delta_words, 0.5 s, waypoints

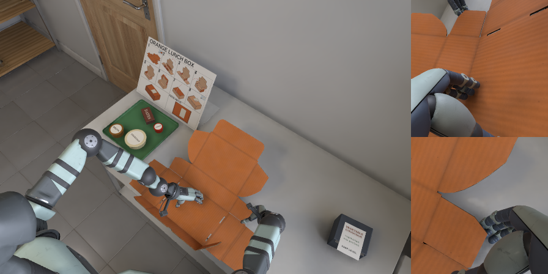R 164 1127 408, -62 78 5, 57 40 72, 60, tips 12 3 104, 17 76 106, 3 75 105, -10 76 102. L -68 1153 471, 3 100 1, -98 4 -18, 81, tips 12 10 103, 18 -89 104, 3 -88 105, -11 -90 102. Base. Camera 1166, 0 82 57, 100 0 0

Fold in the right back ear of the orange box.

R left 36 up 43 near 15 tipaway 12 tipleft 6 close 1t500501501i500499500m500500500r500500500 L left 4 down 10 near 1 tipleft 1 close 1t501499501i500500501m501499500r500500500 B500500500
